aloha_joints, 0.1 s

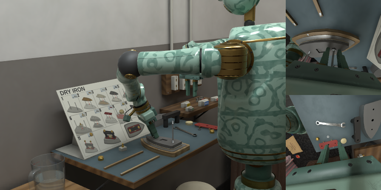R joints 94 61 -92 126 122 -106 21, 377 -248 181, 0 1 -100, 98 -20 -1, 28. L joints 96 19 -121 87 -77 61 -95, 428 41 54, -26 -29 -92, 76 -65 -1, 24. Torso joints 374. Base. Camera -249 1285 525, 49 -84 -21, -87 -50 -3
[1.669, 0.333, -2.106, 1.512, -1.352, 1.068, -1.658, 0.22, 1.645, 1.062, -1.599, 2.202, 2.133, -1.855, 0.362, 0.26, 0.374, 0.000, 0.000, 0.000]

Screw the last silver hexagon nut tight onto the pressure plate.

[1.735, 0.382, -2.111, 1.559, -1.360, 1.093, -1.624, 0.22, 1.606, 1.012, -1.662, 2.214, 2.056, -1.882, 0.443, 0.26, 0.374, 0.000, 0.000, 0.000]
